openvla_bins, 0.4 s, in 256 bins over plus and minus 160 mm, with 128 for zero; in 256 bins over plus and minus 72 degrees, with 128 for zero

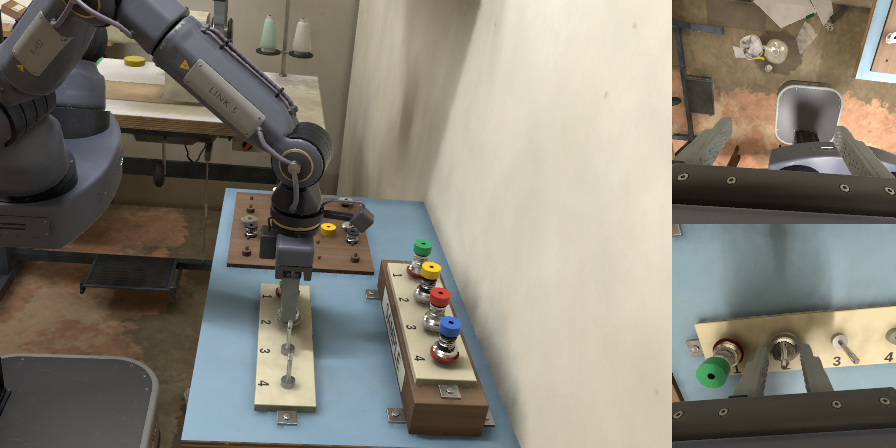R -66 110 986, -11 88 46, 6 46 -88, 34. L -234 -403 1440, -11 88 46, 9 47 -88, 110. Base. Camera 1451, 11 -88 -46

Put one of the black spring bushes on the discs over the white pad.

144 82 143 127 138 133 78 128 128 128 128 128 128 255 128 128 128
